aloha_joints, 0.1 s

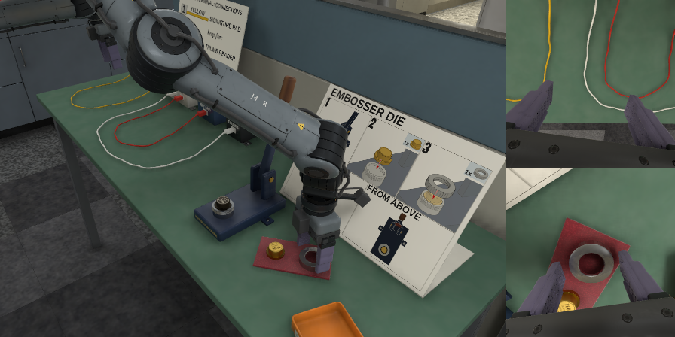R joints 15 43 -10 37 -55 -32 -130, 358 -593 31, 0 0 -100, -22 -98 0, 72. L joints -28 -1 2 127 42 -96 134, 260 294 195, 7 -7 -99, -3 -100 7, 94. Torso joints 652. Base. Camera -87 -1030 655, 46 69 -56, 83 -56 0
[-0.495, -0.023, 0.043, 2.216, 0.738, -1.684, 2.336, 1.00, 0.259, 0.748, -0.182, 0.652, -0.961, -0.566, -2.262, 0.76, 0.652, 0.000, 0.000, 0.000]

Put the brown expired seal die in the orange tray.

[-0.495, -0.023, 0.043, 2.217, 0.738, -1.683, 2.336, 1.00, 0.130, 0.817, -0.101, 0.912, -1.091, -0.599, -2.057, 0.72, 0.652, 0.000, 0.000, 0.000]
